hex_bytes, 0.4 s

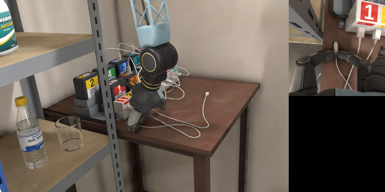R -66 476 927, -31 90 32, 51 -13 85, 4, tips 0 -17 158, 30 126 156, 0 10 162, -30 125 156. Base. Camera 484, -3 37 93, 100 9 0

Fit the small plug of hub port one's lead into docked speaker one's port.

83382A74D800800800FFF800800800800800800800800800800800800800800800
